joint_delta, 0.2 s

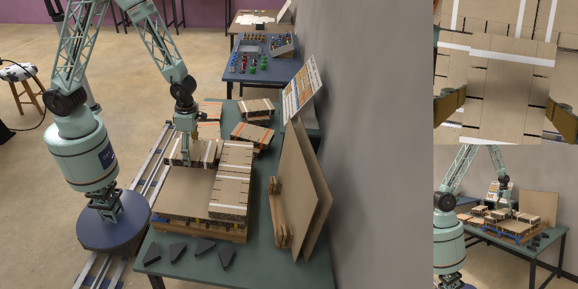R joints 5 32 125 3 24 -9, 638 -48 247, 0 2 -100, 2 -100 -2, 150. Torso joints 160. Base. Camera 941 -961 1055, -15 76 -63, 98 17 -3

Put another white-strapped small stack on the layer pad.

R539505494474497490490 B500500500
